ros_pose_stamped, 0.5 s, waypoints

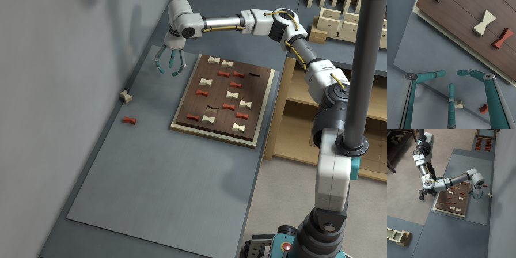R 693 -410 893, 16 0 -99, -8 100 -1, 34, tips 0 -24 199, 21 12 199, -20 12 200. Base. Camera 253 930 2259, 15 -61 -78, -96 -27 2
pose: {position: {x: 0.6934, y: -0.4098, z: 0.8927}, orientation: {x: -0.041, y: 0.996, z: -0.004, w: 0.078}}
gripper: {position: 0.0344}
thumb: {thumb_x: 0.0000, thumb_y: -0.0236, thumb_z: 0.1992}
index: {index_x: 0.0206, index_y: 0.0117, index_z: 0.1994}
middle: {middle_x: -0.0203, middle_y: 0.0118, middle_z: 0.1997}
base: {forward: 0.0000, left: 0.0000, turn_left: 0.000}

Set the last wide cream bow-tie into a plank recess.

pose: {position: {x: 0.8150, y: -0.2854, z: 0.8778}, orientation: {x: -0.071, y: 0.986, z: -0.012, w: 0.148}}
gripper: {position: 0.0348}
thumb: {thumb_x: 0.0000, thumb_y: -0.0232, thumb_z: 0.1991}
index: {index_x: 0.0203, index_y: 0.0115, index_z: 0.1993}
middle: {middle_x: -0.0205, middle_y: 0.0119, middle_z: 0.1995}
base: {forward: 0.0001, left: 0.0001, turn_left: 0.000}
